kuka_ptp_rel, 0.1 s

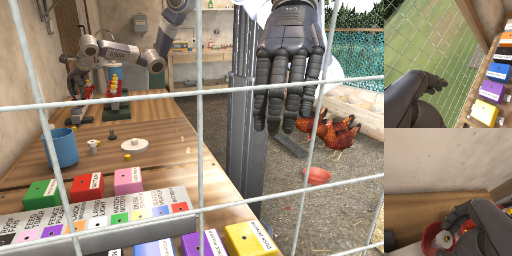R joints 53 35 -58 86 -4 -89 65, 518 -389 953, -1 0 -100, 49 -87 -1, 30, tips 14 24 125, 24 69 125, 6 69 125, -10 43 56, -22 41 51. L joints 100 45 -48 109 38 -97 10, 322 551 1110, 0 0 -100, -77 -64 0, 96, tips 15 12 123, 21 -106 124, 4 -106 125, -13 -107 122, -28 -104 102. Torso joints 704. Base. Camera 578 801 1221, -43 -82 -38, -88 47 -2

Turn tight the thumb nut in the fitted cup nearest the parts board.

R: PTP_REL {A1 5.34, A2 -0.12, A3 -1.53, A4 0.95, A5 7.92, A6 6.43, A7 -14.95}
R: GRIP(36.8)
R: SET_thumb({thumb_x 0.8, thumb_y 1.0, thumb_z 0.0})
R: SET_little({little_x 0.0, little_y -1.0, little_z 0.0})
